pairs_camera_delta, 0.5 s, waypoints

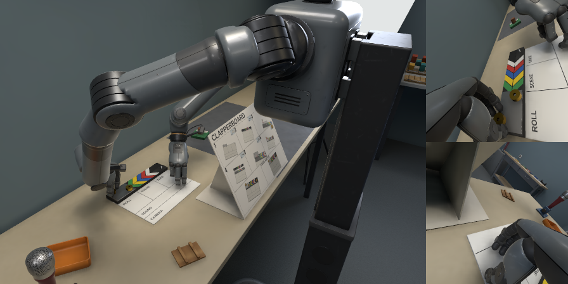R -116 134 1170, -4 87 49, 1 49 -87, 34, tips 17 21 124, 26 72 125, 6 72 124, -13 40 66. L -342 160 1065, -3 88 48, 5 48 -87, 24, tips 16 -25 124, 25 -65 124, 6 -66 125, -13 -42 57. Base. Camera 711, 4 -87 -49

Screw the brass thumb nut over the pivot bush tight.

R: position x=+1 y=+4 z=+4 rotation rx=-0.4 ry=+0.0 rz=-0.1 grip=+1 thumb thumb_x=+1 thumb_y=-1 thumb_z=+1 index index_x=+0 index_y=+0 index_z=+0 middle middle_x=+0 middle_y=-1 middle_z=+0 ring ring_x=+0 ring_y=+0 ring_z=+0 | L: position x=-4 y=-1 z=+2 rotation rx=+2.2 ry=-56.6 rz=-30.8 grip=+10 thumb thumb_x=+0 thumb_y=+3 thumb_z=+0 index index_x=+0 index_y=-7 index_z=+0 middle middle_x=+0 middle_y=-7 middle_z=+0 ring ring_x=+0 ring_y=+2 ring_z=+9 | base forward=+0 left=+0 turn_left=+0.0
